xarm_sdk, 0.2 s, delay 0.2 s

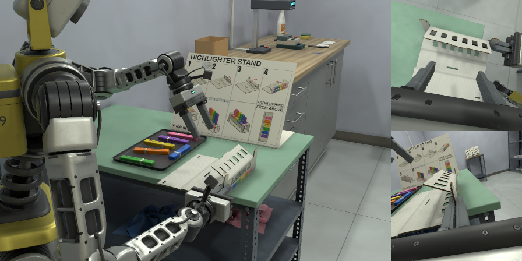R 463 -57 878, 79 61 1, 61 -79 -6, 2. L 472 102 990, 31 -39 -87, -79 -62 0, 80. Base. Camera -81 -1064 1434, 39 86 -33, 91 -41 1
right.set_servo_cartesian([462.7, -56.8, 877.9, -84.9, -86.7, -57.2])
right.set_gripper_position(14)
left.set_servo_cartesian([472.0, 102.0, 990.4, -179.9, -30.1, -52.0])
left.set_gripper_position(617)
base.move(0.0, 0.0, 0.0)

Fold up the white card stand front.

right.set_servo_cartesian([469.7, -67.1, 873.7, -90.0, -57.7, -52.3])
right.set_gripper_position(169)
left.set_servo_cartesian([472.0, 102.1, 990.2, -179.9, -30.1, -51.9])
base.move(0.0, 0.1, 0.0)
